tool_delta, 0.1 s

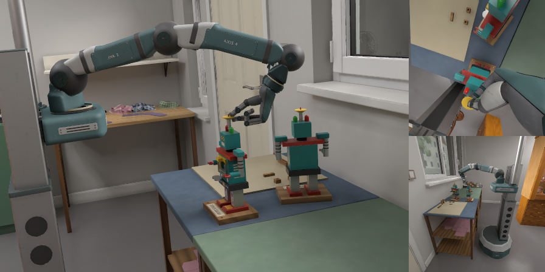R 71 260 1368, -95 27 17, 27 96 -2, 0, tips 15 36 125, 16 52 126, 6 44 65. Base. Camera 557, -2 22 98, 100 8 0

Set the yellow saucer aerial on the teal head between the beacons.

R500501500500500500501t501508497i500498499m500500500 B500500500
